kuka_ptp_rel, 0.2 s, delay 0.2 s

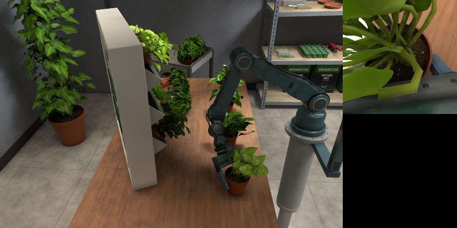R joints -10 54 114 -43 26 -100, 310 230 47, -38 55 -74, 82 57 0, 90. Camera 428 1042 878, 13 -84 -53, -99 -12 -5

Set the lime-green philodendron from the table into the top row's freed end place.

PTP_REL {A1 0.03, A2 -1.32, A3 0.38, A4 -0.31, A5 0.71, A6 0.69}
GRIP(81.4)
